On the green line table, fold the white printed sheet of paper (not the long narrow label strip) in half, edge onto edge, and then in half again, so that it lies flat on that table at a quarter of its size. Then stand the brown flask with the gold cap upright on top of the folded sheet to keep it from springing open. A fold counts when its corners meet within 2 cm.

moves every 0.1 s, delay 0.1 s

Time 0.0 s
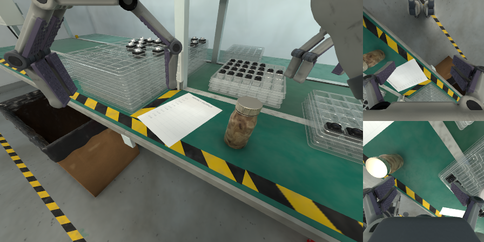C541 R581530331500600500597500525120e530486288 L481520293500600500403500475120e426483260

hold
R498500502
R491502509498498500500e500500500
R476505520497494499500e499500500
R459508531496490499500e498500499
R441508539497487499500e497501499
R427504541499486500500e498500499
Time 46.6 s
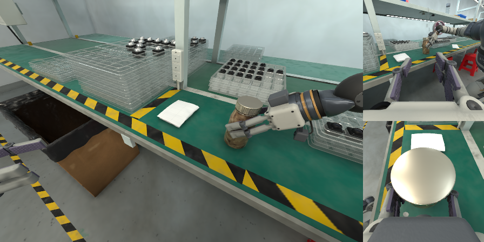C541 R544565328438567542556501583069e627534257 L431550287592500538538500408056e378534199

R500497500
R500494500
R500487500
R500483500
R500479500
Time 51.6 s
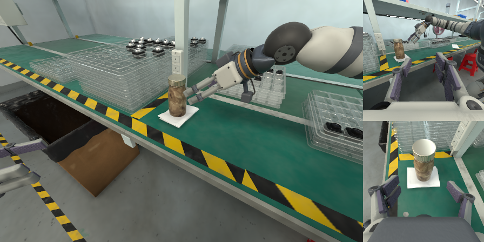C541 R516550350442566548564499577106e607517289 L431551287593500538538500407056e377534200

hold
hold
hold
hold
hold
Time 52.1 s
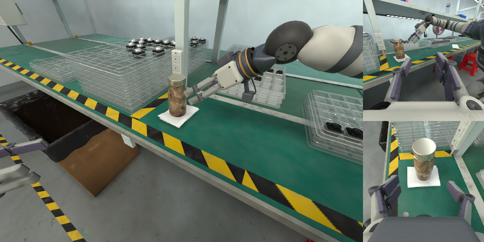C541 R516550350442567548564500577106e607517289 L431551287592500538538500408056e378534200

hold
hold
hold
hold
hold
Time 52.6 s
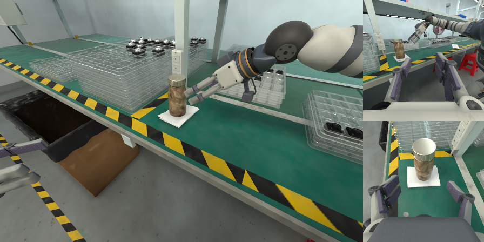C541 R516550350442567548564500577106e607517289 L431551287592500538538500408056e378534200

done
